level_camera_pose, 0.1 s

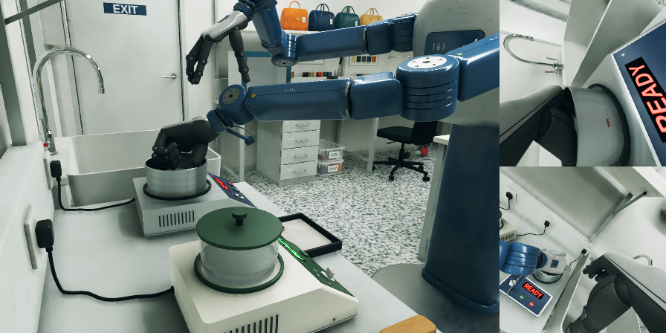R -85 68 1081, 0 100 0, -90 0 -43, 136, tips 21 -15 175, 30 148 177, 6 149 178, -18 150 173, -40 147 146. L -212 325 862, -39 75 -53, 79 -2 -61, 24, tips 21 -35 176, 21 -99 178, 9 -61 102, -14 -57 94, -31 -56 83. Camera 424, 0 31 95, 100 -2 0
R479517520500600500410500457136t500500500i500500500m500500500r500500500l500500500 L447581465461575447579498439024t500500500i500500500m500500500r500500500l500500500

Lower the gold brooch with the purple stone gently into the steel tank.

Li500499500m499500502r500500499l501501501
